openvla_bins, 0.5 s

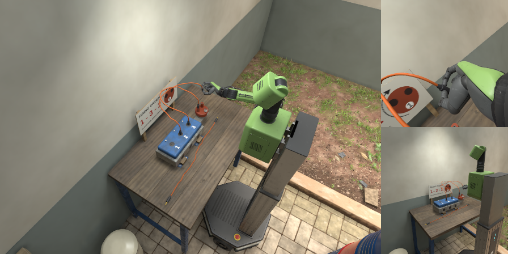R 77 -251 1682, -91 29 30, -9 -84 54, 3, tips 17 34 106, 24 58 107, 6 45 62, -10 43 56. Base. Camera 1389, 1 -62 -78

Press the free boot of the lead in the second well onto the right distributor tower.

125 161 120 110 79 123 0 129 128 127 128 129 129 128 128 128 128 128 128 128 128 128
